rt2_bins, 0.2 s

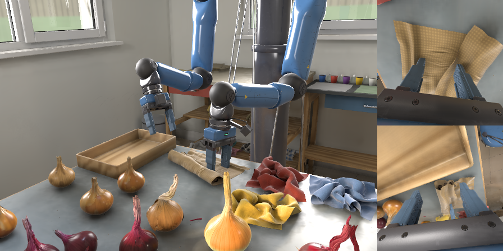R 464 -139 91, 17 43 -89, -96 26 -6, 72. L 478 94 16, 8 -2 -100, 98 -19 9, 55. Base. Camera 1262 589 452, -75 -58 -31, -60 80 -3

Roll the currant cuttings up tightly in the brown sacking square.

0 123 139 127 116 127 125 96 128 128 128 128 128 128 105 128 128 128
